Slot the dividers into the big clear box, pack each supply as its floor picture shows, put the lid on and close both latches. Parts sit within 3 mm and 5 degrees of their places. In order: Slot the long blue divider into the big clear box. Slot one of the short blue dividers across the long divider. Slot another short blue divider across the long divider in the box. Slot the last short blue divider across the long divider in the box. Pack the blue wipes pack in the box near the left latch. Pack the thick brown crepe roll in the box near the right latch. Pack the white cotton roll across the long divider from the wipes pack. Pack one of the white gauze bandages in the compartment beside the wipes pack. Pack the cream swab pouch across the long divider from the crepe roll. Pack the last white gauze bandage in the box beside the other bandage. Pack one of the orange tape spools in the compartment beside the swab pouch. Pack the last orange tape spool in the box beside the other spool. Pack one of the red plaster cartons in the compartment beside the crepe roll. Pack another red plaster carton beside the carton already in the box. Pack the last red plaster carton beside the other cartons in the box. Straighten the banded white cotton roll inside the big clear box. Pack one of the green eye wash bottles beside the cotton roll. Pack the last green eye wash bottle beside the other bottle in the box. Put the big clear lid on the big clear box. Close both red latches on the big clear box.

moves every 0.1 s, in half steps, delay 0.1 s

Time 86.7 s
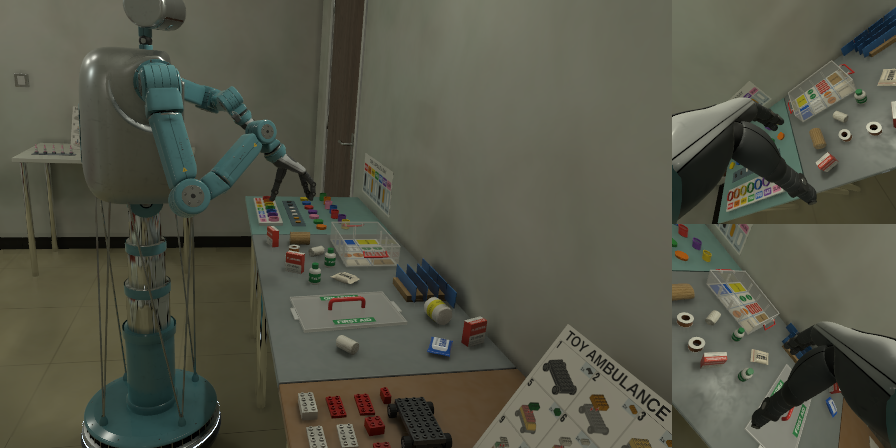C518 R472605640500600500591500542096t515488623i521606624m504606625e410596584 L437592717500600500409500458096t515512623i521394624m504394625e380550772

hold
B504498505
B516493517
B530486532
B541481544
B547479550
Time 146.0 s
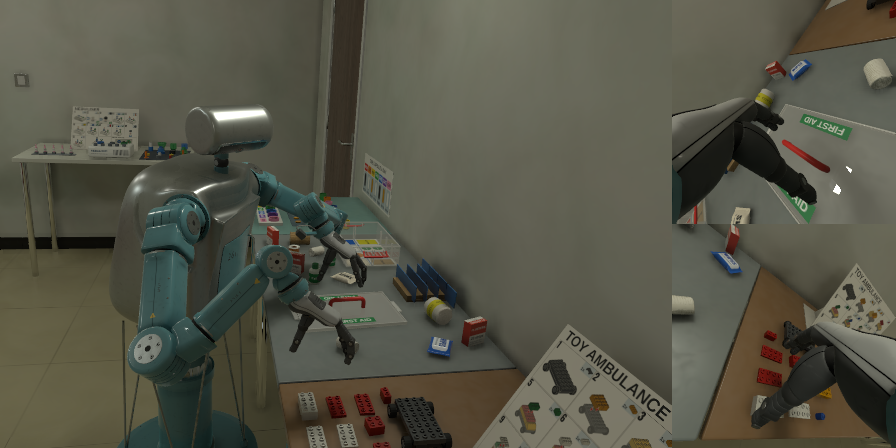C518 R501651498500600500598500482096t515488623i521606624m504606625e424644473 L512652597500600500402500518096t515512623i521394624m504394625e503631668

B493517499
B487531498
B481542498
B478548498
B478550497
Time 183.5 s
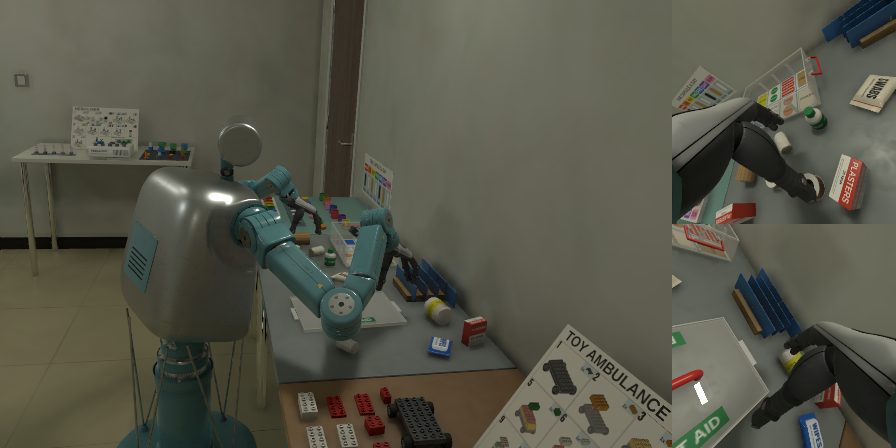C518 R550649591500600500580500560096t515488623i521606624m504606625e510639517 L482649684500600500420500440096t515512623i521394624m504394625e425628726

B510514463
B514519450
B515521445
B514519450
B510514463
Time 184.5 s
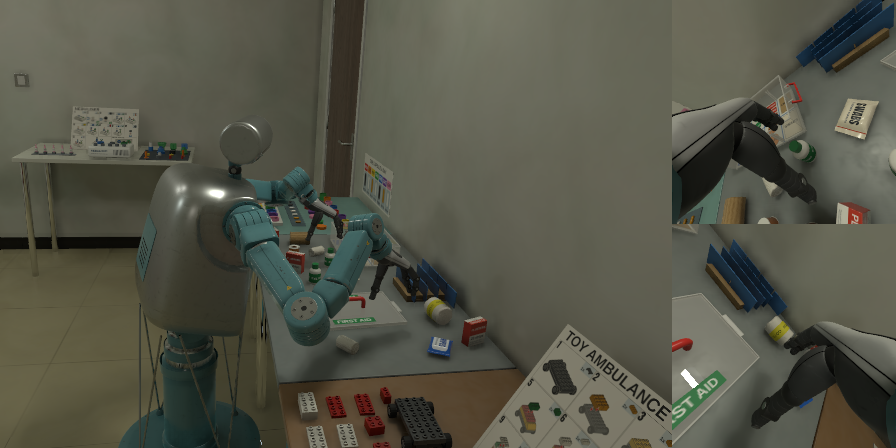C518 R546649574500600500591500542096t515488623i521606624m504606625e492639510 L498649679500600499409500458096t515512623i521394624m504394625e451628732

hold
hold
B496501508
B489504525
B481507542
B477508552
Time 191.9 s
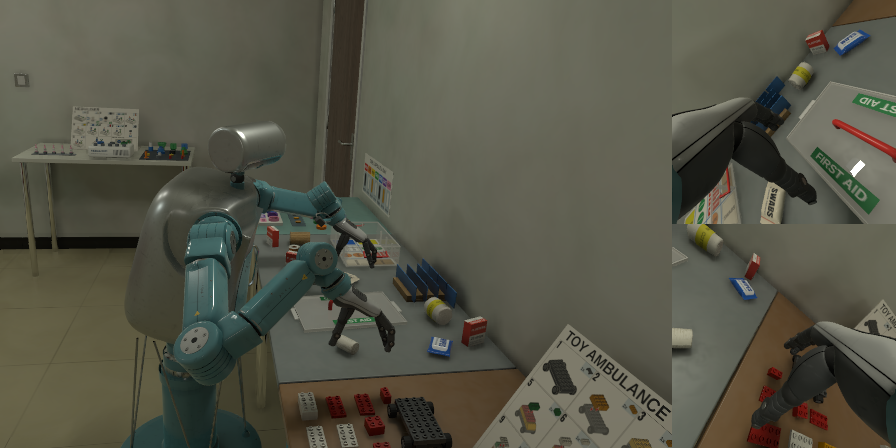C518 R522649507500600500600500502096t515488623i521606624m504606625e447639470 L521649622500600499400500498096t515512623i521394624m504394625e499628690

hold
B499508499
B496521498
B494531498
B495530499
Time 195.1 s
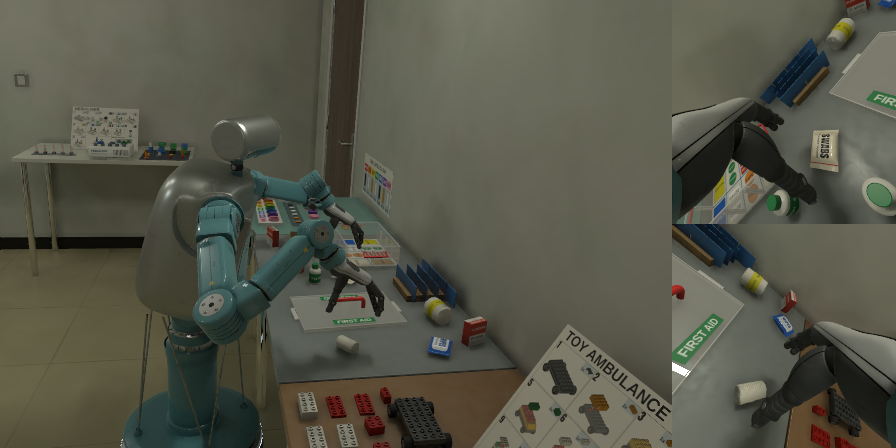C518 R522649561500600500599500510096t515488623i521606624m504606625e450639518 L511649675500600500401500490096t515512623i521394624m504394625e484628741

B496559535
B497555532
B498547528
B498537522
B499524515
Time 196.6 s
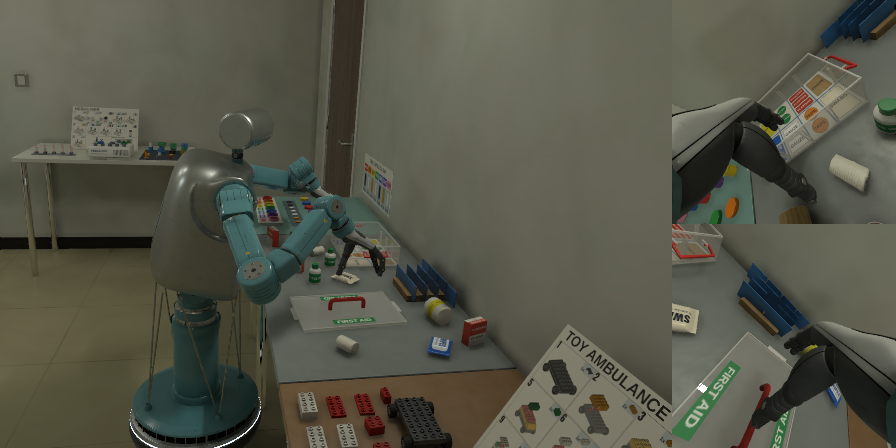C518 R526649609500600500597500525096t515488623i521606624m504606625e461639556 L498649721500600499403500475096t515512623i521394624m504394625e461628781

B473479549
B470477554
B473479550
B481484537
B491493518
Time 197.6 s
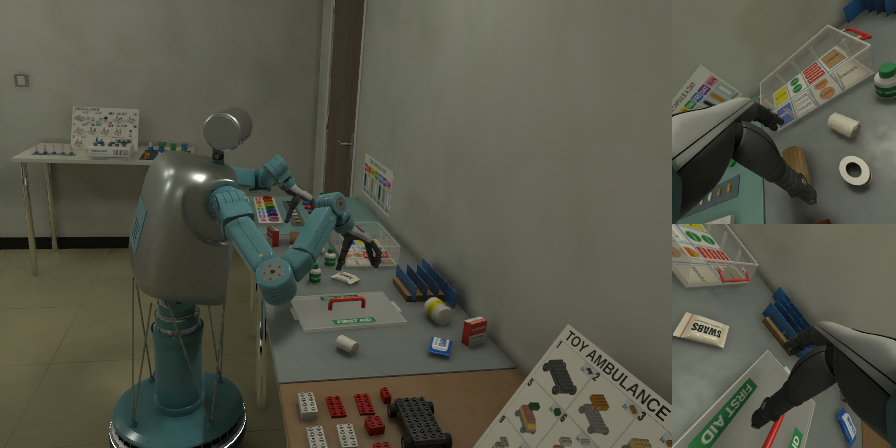C518 R524649620500600500591500542096t515488623i521606624m504606625e471639556 L477649725500600499409500458096t515512623i521394624m504394625e430628778

hold
B504506508
B512518523
B520530540
B525538550
B526540552
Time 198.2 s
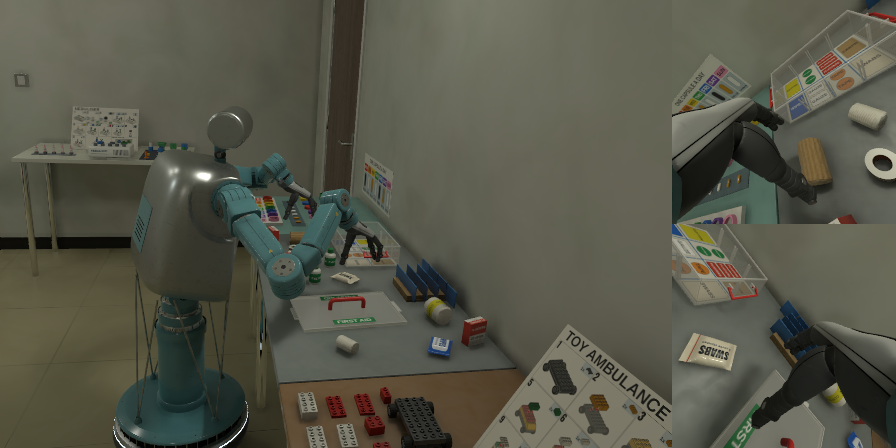C518 R528649644500600500587500550096t515488623i521606624m504606625e483639580 L472649744500600500413500450096t515512623i521394624m504394625e418628796

B523535545
B516524531
B506510513
hold
hold
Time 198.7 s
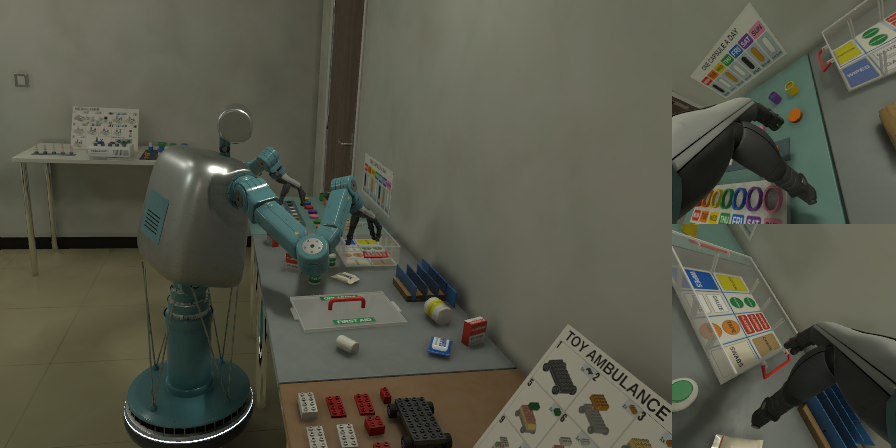C518 R530649678500600499580500560096t515488623i521606624m504606625e491638604 L463649771500600499420500440096t515512623i521394624m504394625e406628813

hold
hold
hold
hold
B499500495
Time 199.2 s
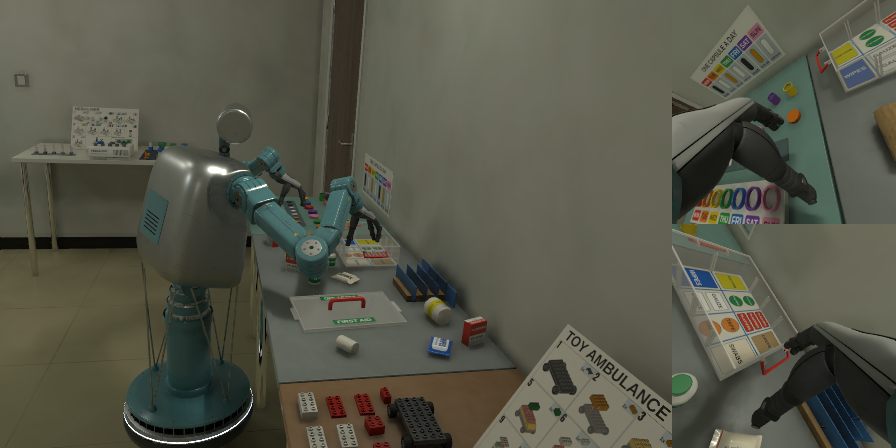C518 R530649676500600500580500560096t515488623i521606624m504606625e491639603 L463649770500600499420500440096t515512623i521394624m504394625e406628812

B495502481
B490504464
B487505451
B486505447
B487504453
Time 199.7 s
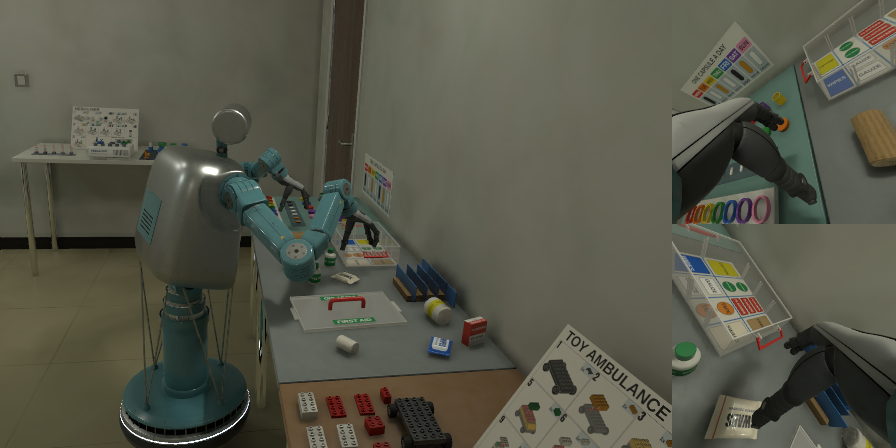C518 R524649658500600500587500550096t515488623i521606624m504606625e473639587 L468649758500600499413500450096t515512623i521394624m504394625e418628806

B491503467
B496501486
hold
hold
hold
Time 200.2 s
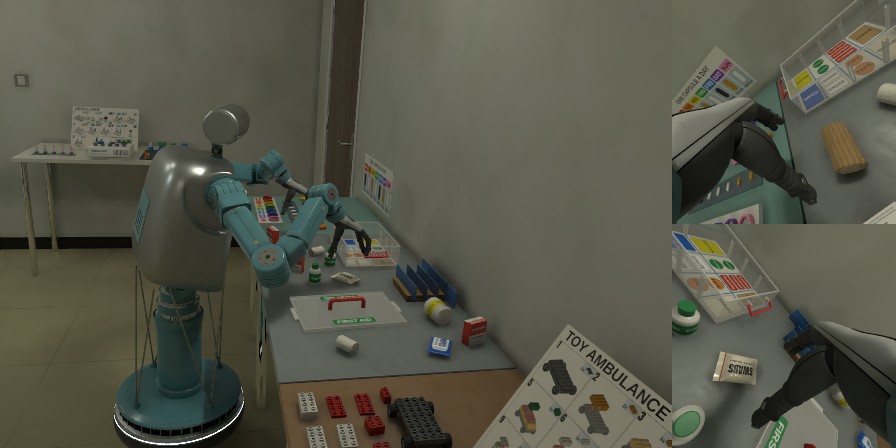C518 R518649645500600500590500543096t515488623i521606624m504606625e465639581 L471649750500600499410500457096t515512623i521394624m504394625e423628802

hold
hold
B500499499
B504491490
B509478474
B514464458
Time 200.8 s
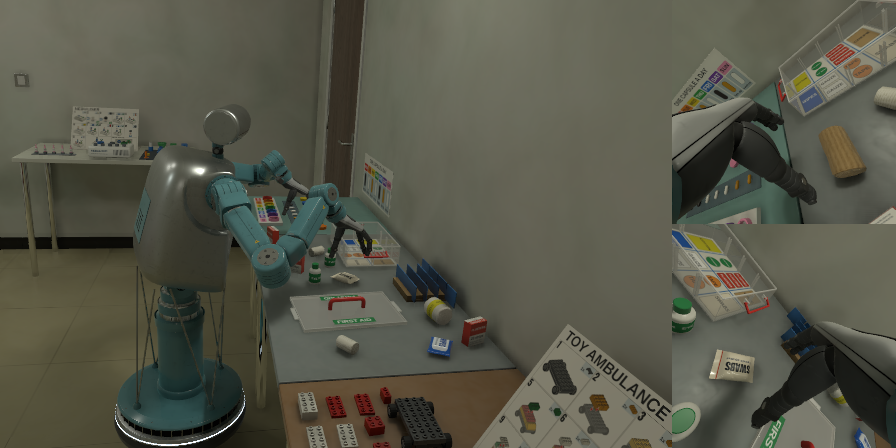C518 R521649633500600499593500538096t515488623i521606624m504606625e465638575 L479649740500600499407500462096t515512623i521394624m504394625e431628798

B517455448
B518453447
B516459453
B511471466
B505487484
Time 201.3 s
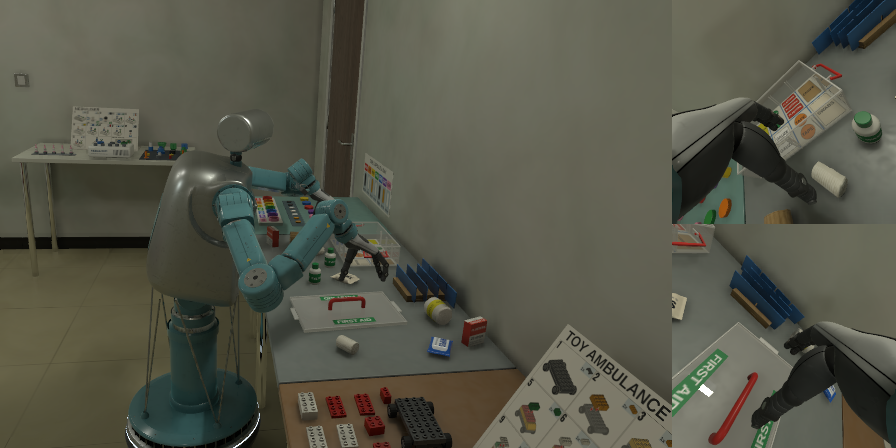C518 R527650593500600500597500522096t515488623i521606624m504606625e461639543 L503649706500600500403500478096t515512623i521394624m504394625e468628768

hold
hold
hold
hold
hold
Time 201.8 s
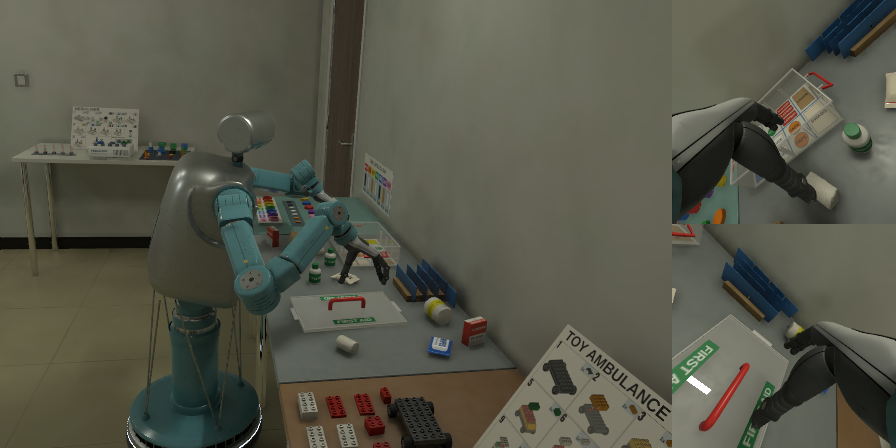C518 R527649593500600500598500522096t515488623i521606624m504606625e461639542 L503649706500600499402500478096t515512623i521394624m504394625e468628767

hold
B500497500
B501487500
B501474500
B502466500
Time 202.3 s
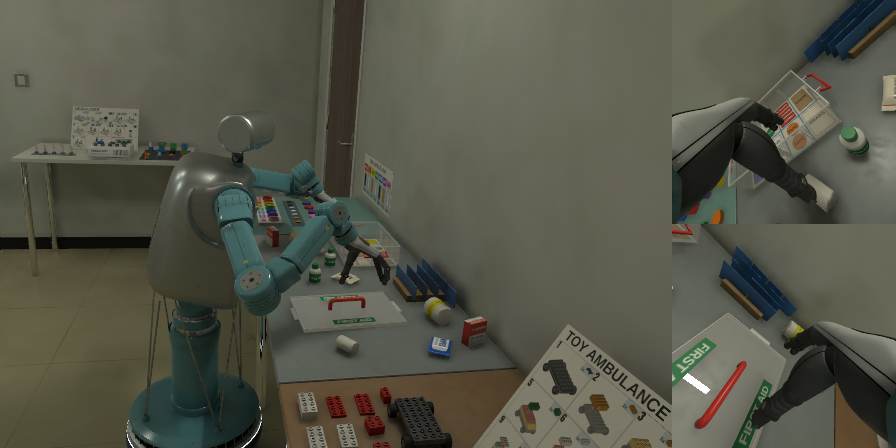C518 R528649588500600499598500522096t515488623i521606624m504606625e462638537 L504649701500600499402500478096t515512623i521394624m504394625e469628762

B501470500
B501484500
hold
hold
hold
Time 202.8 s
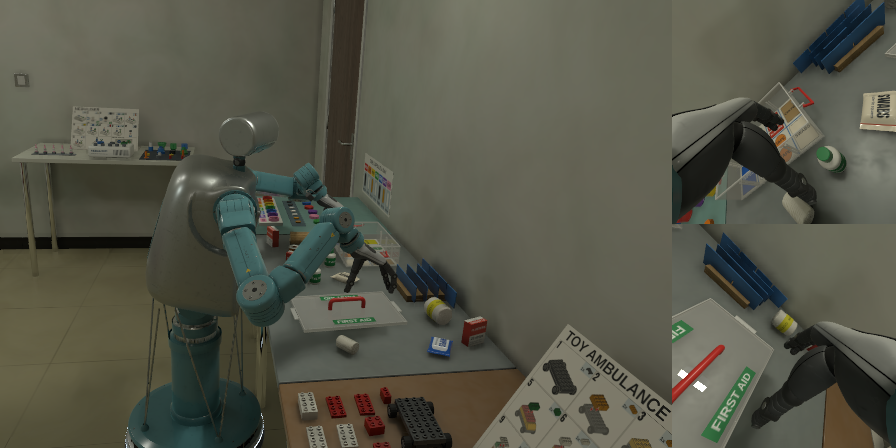C518 R531649580500600500598500522096t515488623i521606624m504606625e465639529 L506649693500600499402500478096t515512623i521394624m504394625e472628754

hold
hold
hold
B500497500
B501488500
B501477501
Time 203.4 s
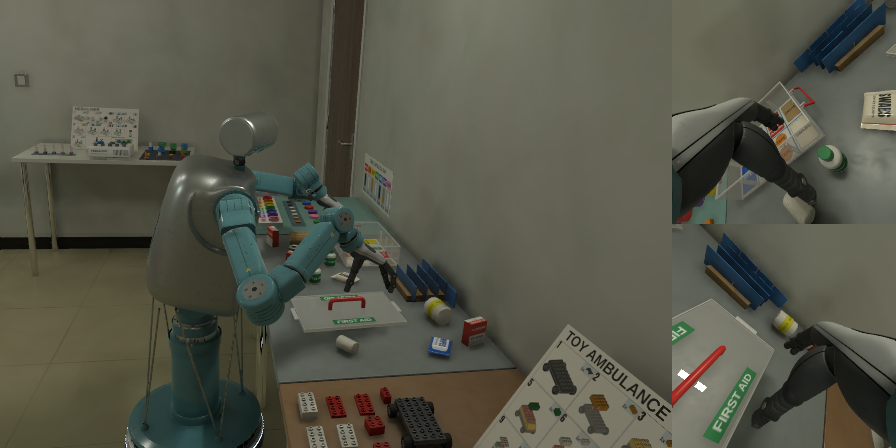C518 R531649579500600499598500522096t515488623i521606624m504606625e465639527 L507649691500600499402500478096t515512623i521394624m504394625e472628753

B501473501
B501480500
hold
hold
hold
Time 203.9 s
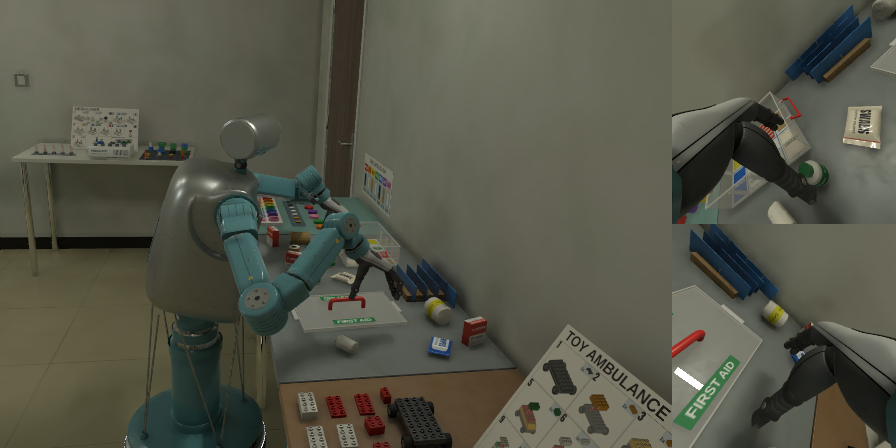C518 R533649570500600500598500522096t515488623i521606624m504606625e467639519 L509649683500600500402500478096t515512623i521394624m504394625e474628745

hold
hold
hold
B500500499
B500496491
B499490477
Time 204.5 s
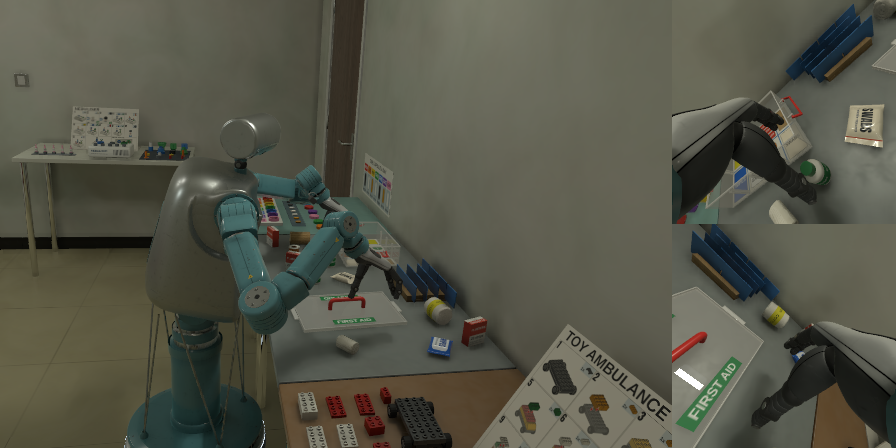C518 R533649570500600500598500522096t515488623i521606624m504606625e466639518 L509649683500600499402500478096t515512623i521394624m504394625e475628744

B498483461
B497477448
B496472438
B496470433
B496470432
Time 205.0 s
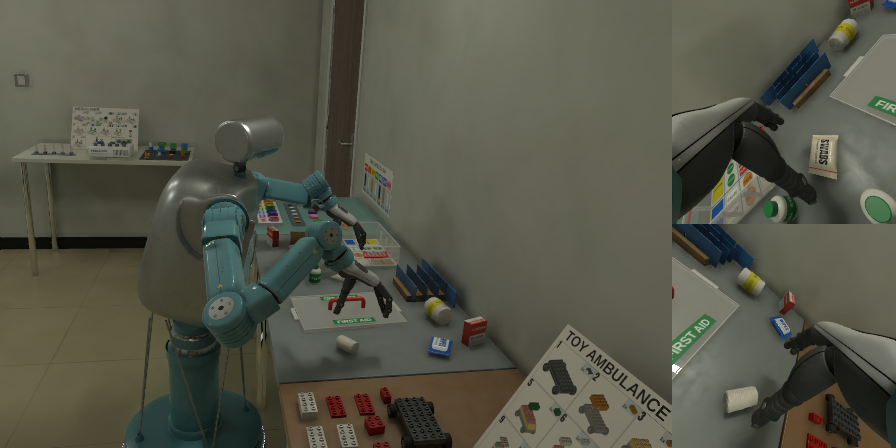C518 R517649530500600500600500501096t515488623i521606624m504606625e441639494 L517649645500600499400500499096t515512623i521394624m504394625e496628713

B496472436
B496476444
B497481455
B499487469
B500494485
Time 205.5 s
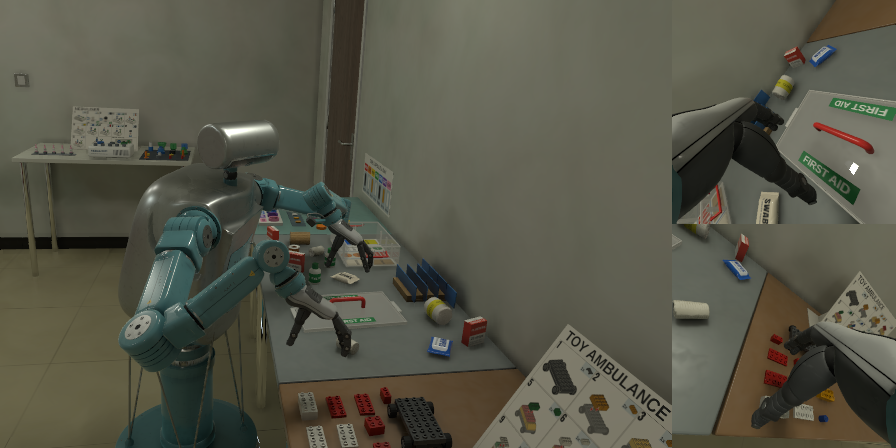C518 R494649497500600500598500481096t515488623i521606624m504606625e413639476 L517649610500600500402500519096t515512623i521394624m504394625e510628680

hold
hold
hold
hold
hold
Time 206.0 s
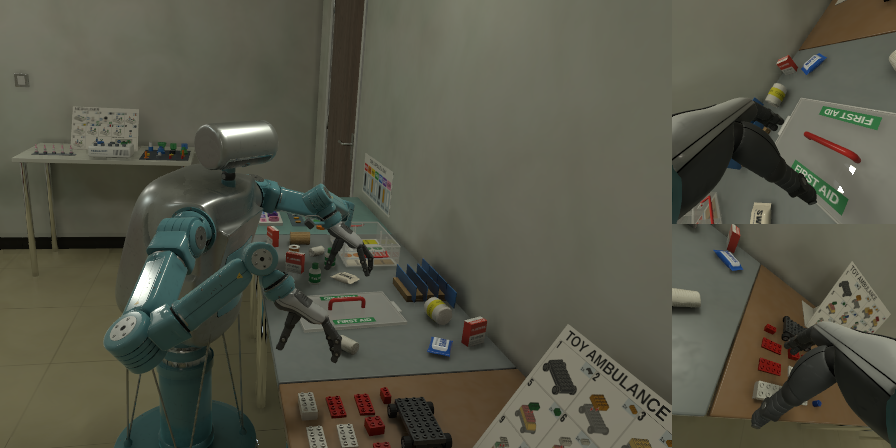C518 R494649496500600500598500481096t515488623i521606624m504606625e413639476 L517649609500600499402500519096t515512623i521394624m504394625e510628680

hold
B501498500
B505489499
B511477498
B514469498
B512473499
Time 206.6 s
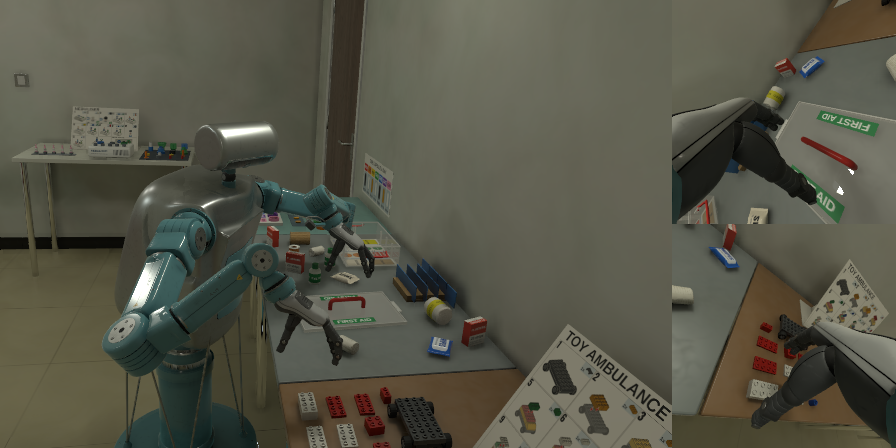C518 R495649489500600499598500481096t515488623i521606624m504606625e414639467 L519649602500600499402500520096t515512623i521394624m504394625e512628670

B506486499
hold
hold
hold
hold
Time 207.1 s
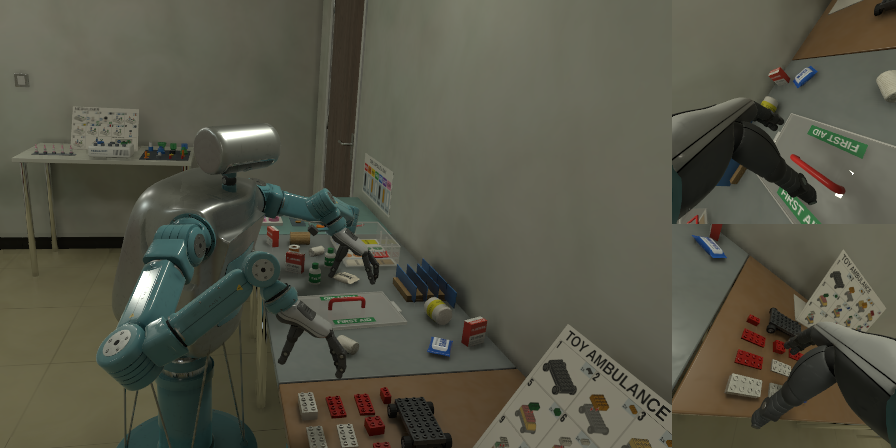C518 R496649483500600500598500480096t515488623i521606624m504606625e415639463 L520649596500600500402500520096t515512623i521394624m504394625e513628666

hold
hold
B501497500
B505486501
B509474502
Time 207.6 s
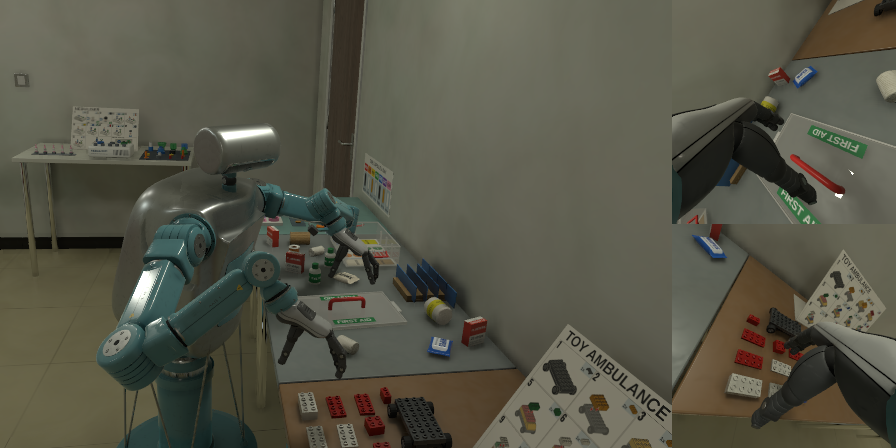C518 R497649480500600499598500481096t515488623i521606624m504606625e415639461 L520649592500600499402500519096t515512623i521394624m504394625e514628664

B511470503
B509477502
hold
hold
hold
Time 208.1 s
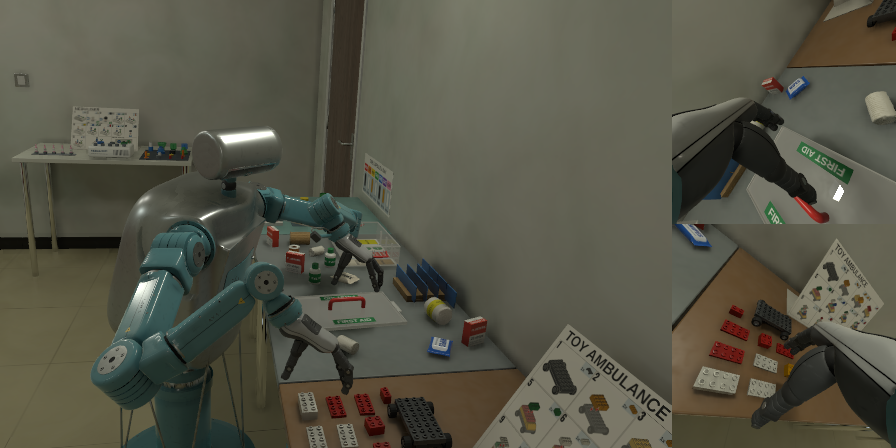C518 R499649471500600500598500481096t515488623i521606624m504606625e418639451 L522649584500600500402500519096t515512623i521394624m504394625e515628654

hold
hold
hold
hold
B503494500
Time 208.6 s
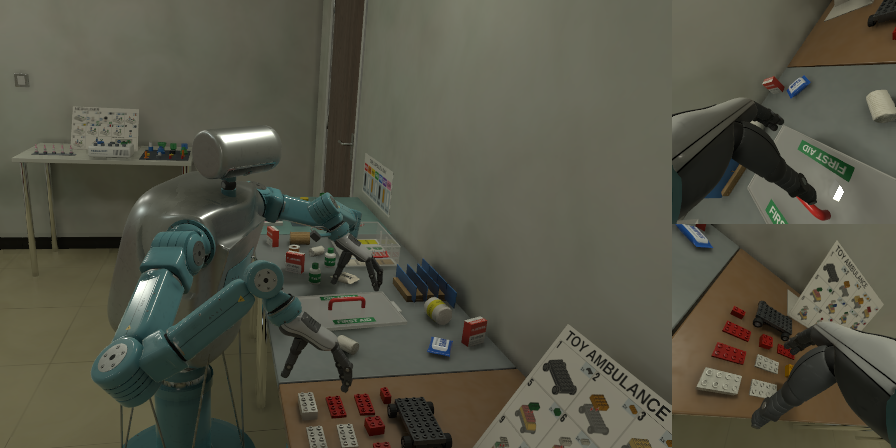C518 R499649472500600500598500481096t515488623i521606624m504606625e418639451 L522649584500600499402500519096t515512623i521394624m504394625e515628655

B509483500
B514473500
B515471500
B510480500
hold
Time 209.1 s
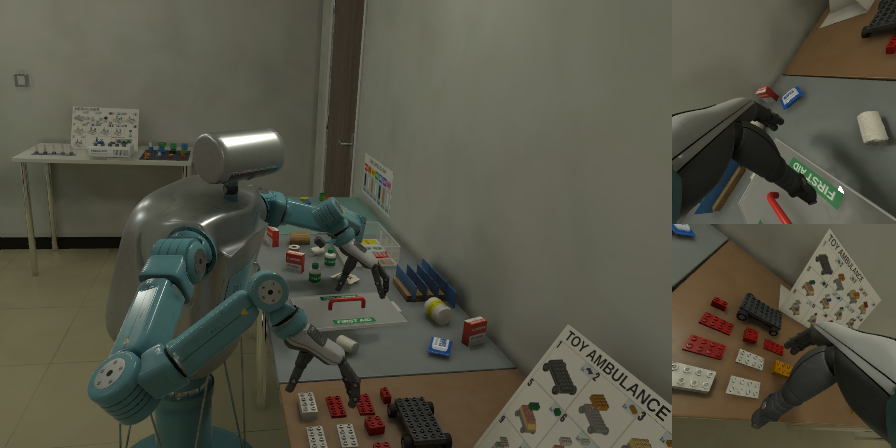C518 R502650458500600500598500481096t515488623i521606624m504606625e421639439 L526649571500600500402500519096t515512623i521394624m504394625e518628642

hold
hold
hold
hold
hold
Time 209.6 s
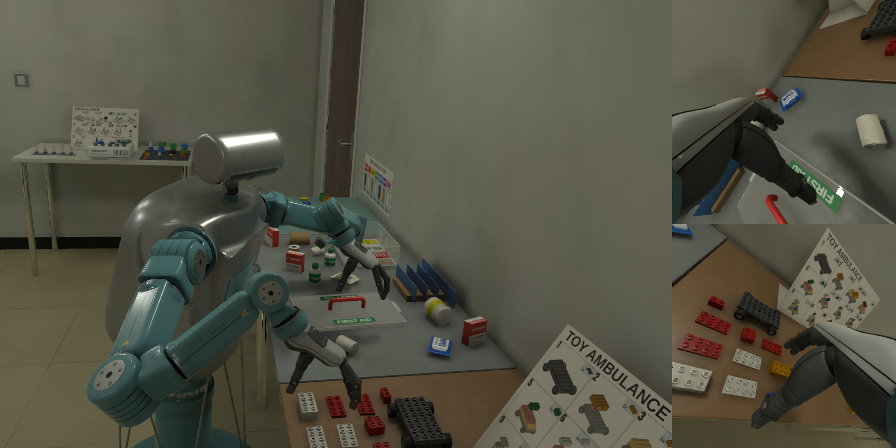C518 R502649460500600500598500481096t515488623i521606624m504606625e421639439 L525649572500600499402500519096t515512623i521394624m504394625e518628643

hold
B492497500
B480492500
B472489499
B473490499
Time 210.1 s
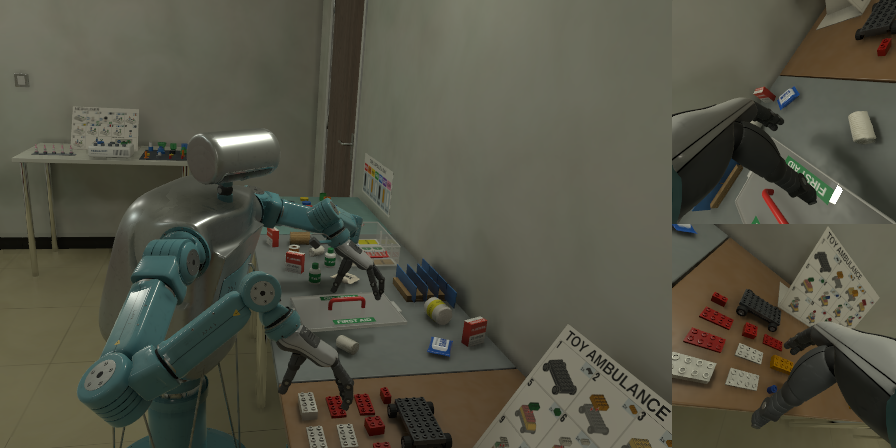C518 R494649458500600500598500481096t515488623i521606624m504606625e414638438 L517648571500600499402500519096t515512623i521394624m504394625e511628641

B484494500
hold
hold
hold
hold
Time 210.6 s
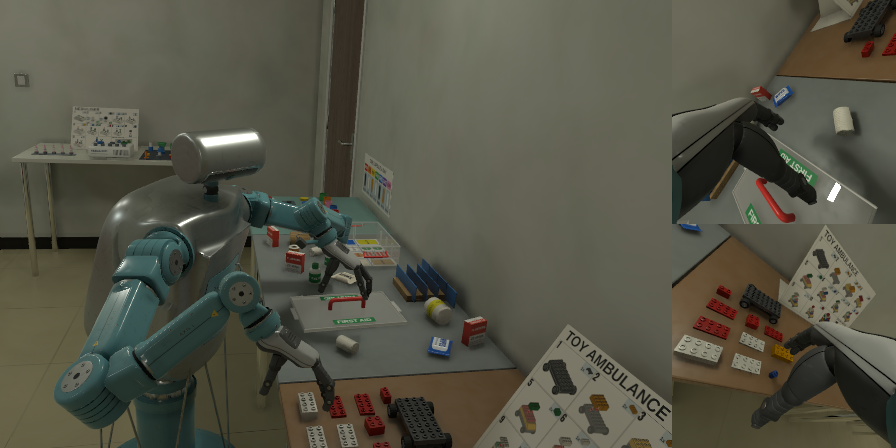C518 R490649457500600500598500481096t515488623i521606624m504606625e409639437 L513649570500600499402500519096t515512623i521394624m504394625e507628640

hold
hold
B501498500
B506489500
B513477501
B517469501
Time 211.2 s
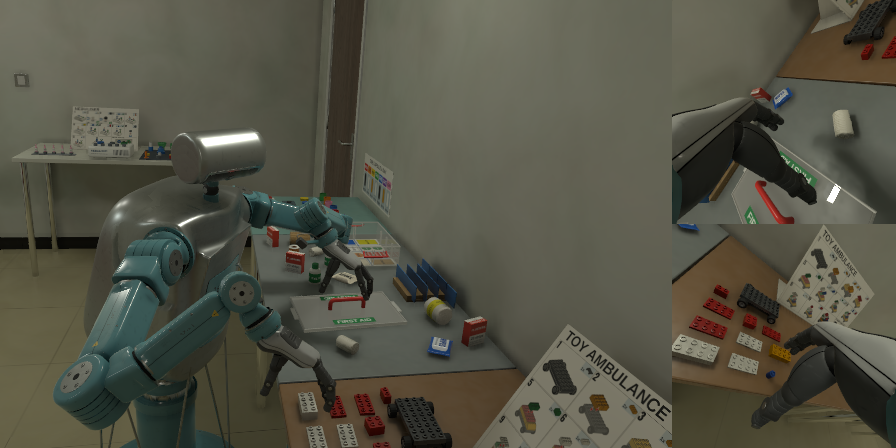C518 R493649450500600499598500481096t515488623i521606624m504606625e411639432 L516649563500600499402500519096t515512623i521394624m504394625e508628635

B516471500
B509482500
hold
hold
hold
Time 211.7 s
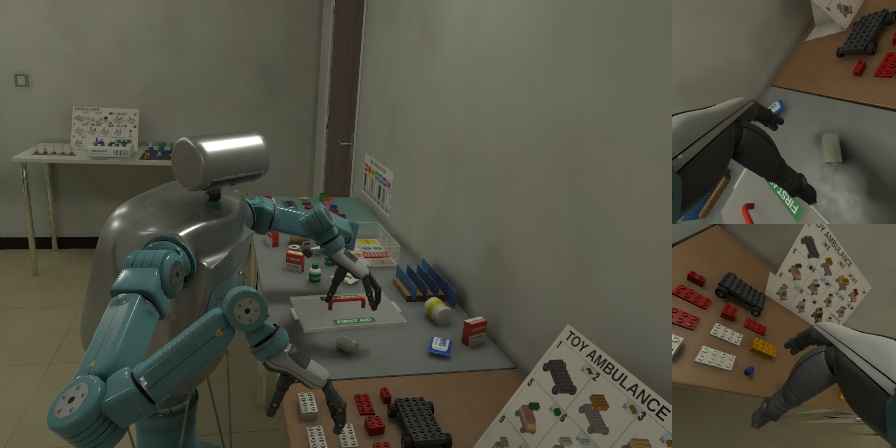C518 R495649443500600500598500481096t515488623i521606624m504606625e414639423 L518649556500600499402500519096t515512623i521394624m504394625e511628626

hold
hold
hold
B501498500
B503490500
B507479500
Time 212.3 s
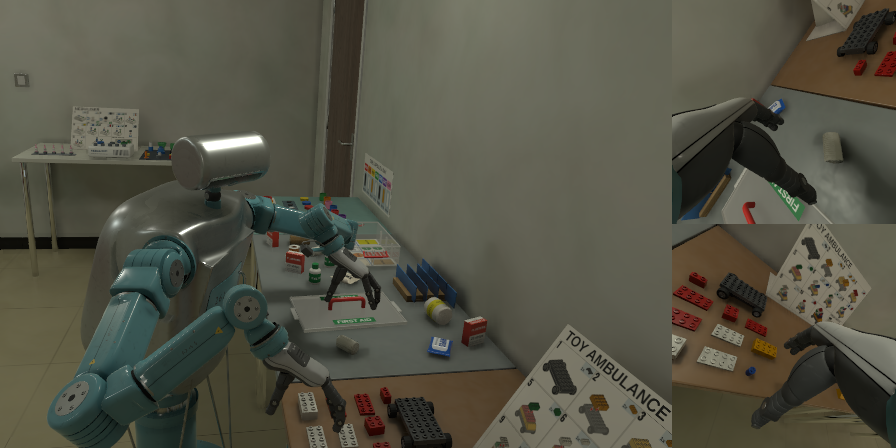C518 R495649443500600499598500481096t515488623i521606624m504606625e414639421 L518649556500600499402500519096t515512623i521394624m504394625e511628625

B510472500
B508477500
B504490500
hold
hold
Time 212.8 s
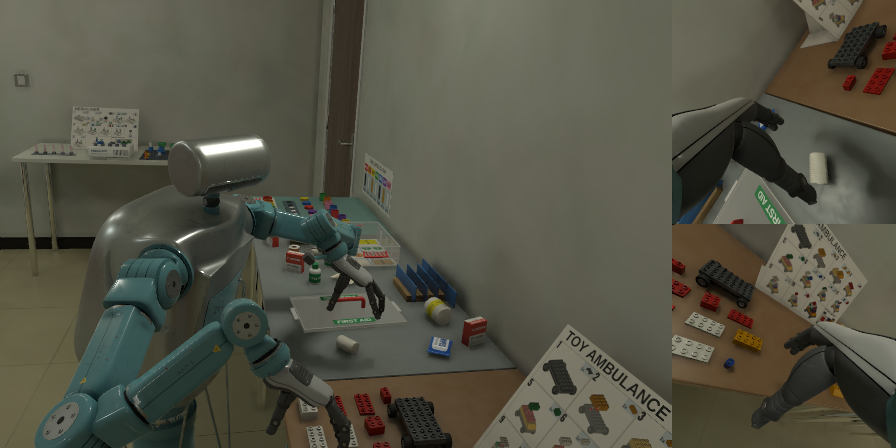C518 R496649432500600500598500481096t515488623i521606624m504606625e416639412 L520649545500600500402500519096t515512623i521394624m504394625e513628616

hold
hold
hold
hold
hold
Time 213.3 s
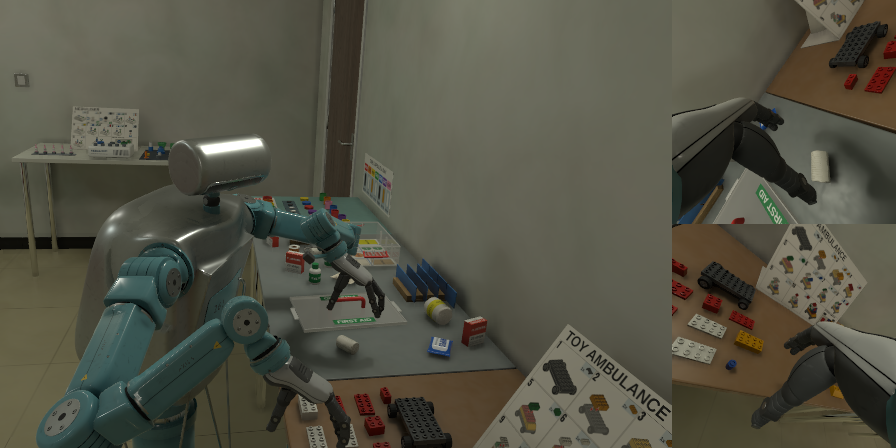C518 R497649433500600500598500481096t515488623i521606624m504606625e416639412 L520649546500600499402500519096t515512623i521394624m504394625e513628616

B499502500
B496510500
B490524500
B484538500
B481547501
B480550501
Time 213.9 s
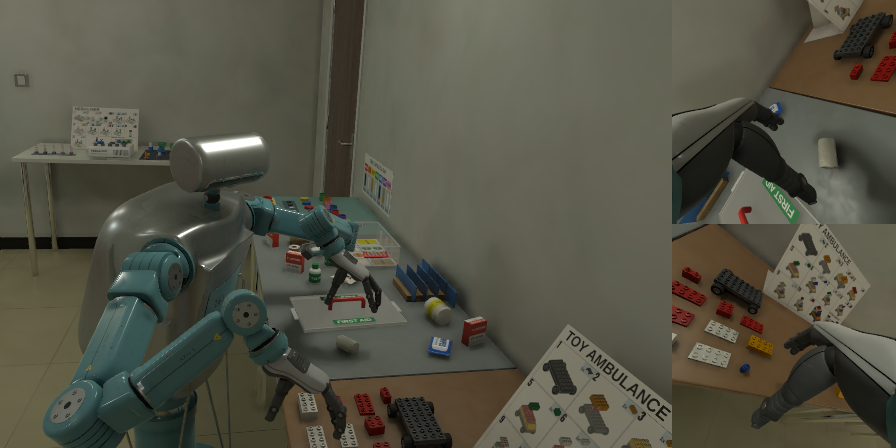C518 R494649446500600500598500481096t515488623i521606624m504606625e413639428 L517649558500600500402500519096t515512623i521394624m504394625e509628632

B481547500
B484539500
B489527500
B495512500
hold
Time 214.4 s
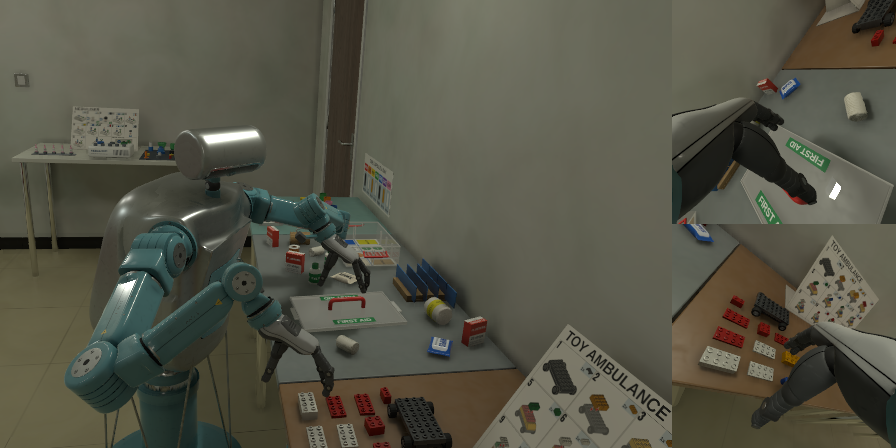C518 R490649469500600499598500481096t515488623i521606624m504606625e409639448 L512649582500600499402500519096t515512623i521394624m504394625e505628652

hold
hold
hold
hold
hold
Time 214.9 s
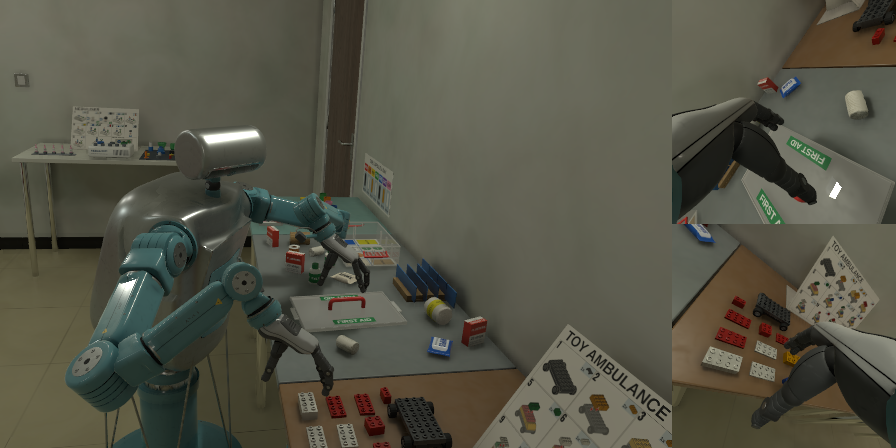C518 R490649468500600500598500481096t515488623i521606624m504606625e409639447 L513649581500600500402500519096t515512623i521394624m504394625e505628651

B499502500
B493512499
B486524499
B483530499
B485526499
B492514499
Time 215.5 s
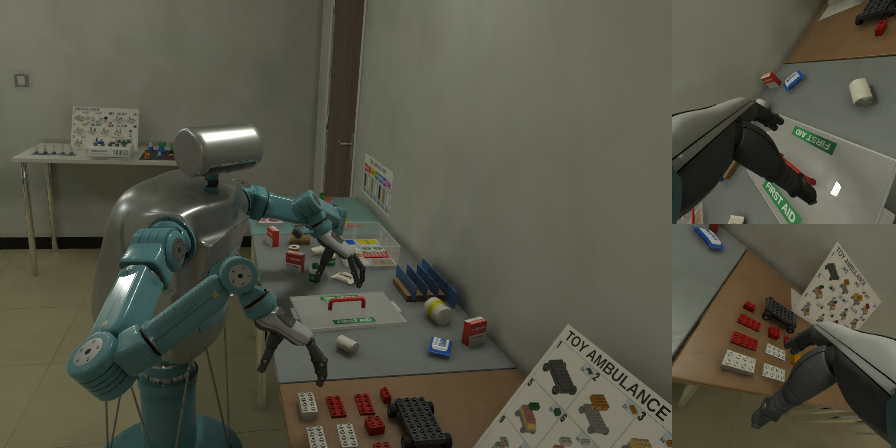C518 R485649479500600499598500481096t515488623i521606624m504606625e404639460 L509648592500600499402500519096t515512623i521394624m504394625e501628663

hold
hold
hold
hold
hold
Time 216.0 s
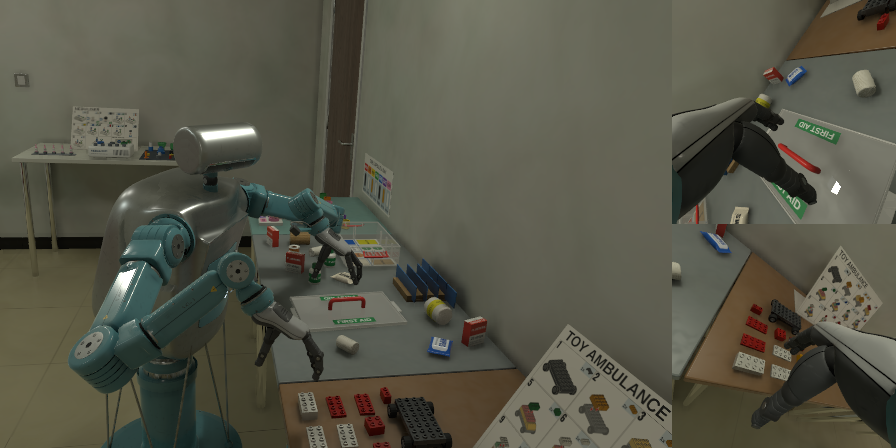C518 R485649481500600500598500481096t515488623i521606624m504606625e404639460 L508649593500600499402500519096t515512623i521394624m504394625e501628664

hold
B500503500
B500513500
B500529500
B500543500
B500549499
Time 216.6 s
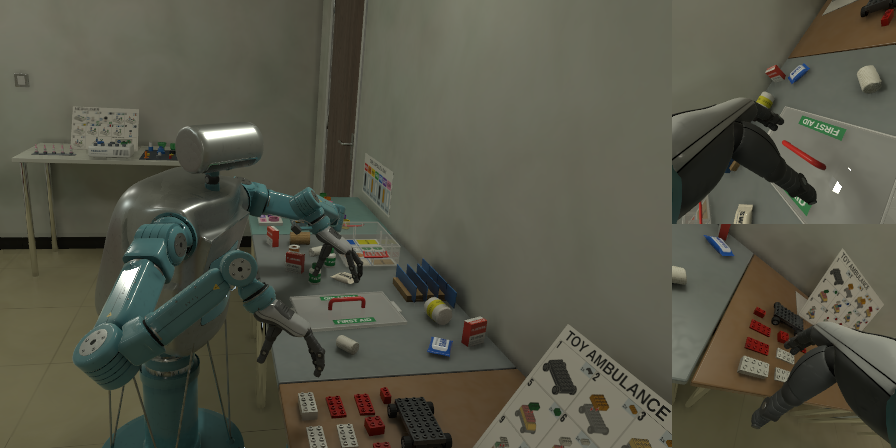C518 R486649488500600500598500481096t515488623i521606624m504606625e406639471 L510649601500600500402500519096t515512623i521394624m504394625e503628675

B500547499
B500539500
B500525500
hold
hold
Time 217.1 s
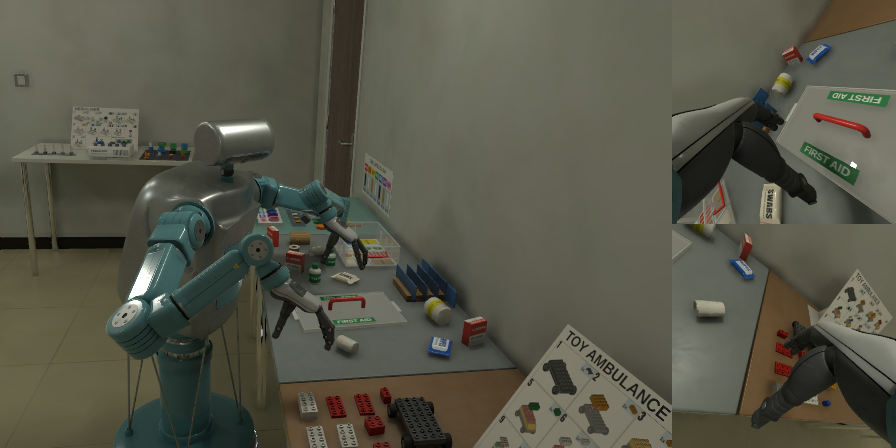C518 R490649509500600499598500481096t515488623i521606624m504606625e409638489 L514649622500600499402500519096t515512623i521394624m504394625e507628692

hold
hold
hold
hold
hold
